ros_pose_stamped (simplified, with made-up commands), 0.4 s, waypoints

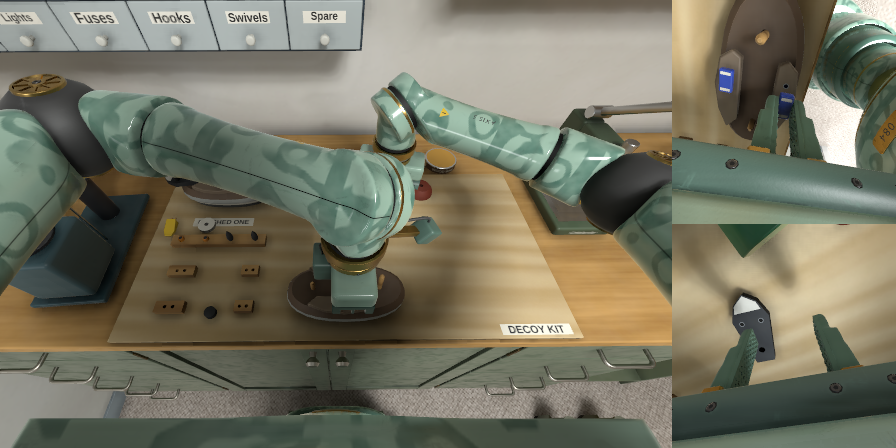R 509 -95 66, 0 0 -100, -23 -97 0, 57. L 293 -18 116, 0 1 -100, -100 -1 0, 13. Base. Head 0 54. Camera 131 -1 508, 59 0 -81, 0 -100 0
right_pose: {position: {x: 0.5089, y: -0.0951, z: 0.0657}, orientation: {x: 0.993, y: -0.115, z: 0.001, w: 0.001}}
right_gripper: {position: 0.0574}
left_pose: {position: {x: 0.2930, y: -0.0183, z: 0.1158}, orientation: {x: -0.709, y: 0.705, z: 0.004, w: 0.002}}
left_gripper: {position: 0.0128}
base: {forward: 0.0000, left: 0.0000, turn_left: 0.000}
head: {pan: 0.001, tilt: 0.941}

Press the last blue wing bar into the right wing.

right_pose: {position: {x: 0.5092, y: -0.0947, z: 0.0661}, orientation: {x: 0.993, y: -0.115, z: 0.001, w: 0.001}}
left_pose: {position: {x: 0.2935, y: -0.0219, z: 0.1050}, orientation: {x: -0.709, y: 0.705, z: 0.000, w: 0.004}}
left_gripper: {position: 0.0000}
base: {forward: -0.0001, left: -0.0002, turn_left: 0.000}
head: {pan: 0.003, tilt: 0.942}
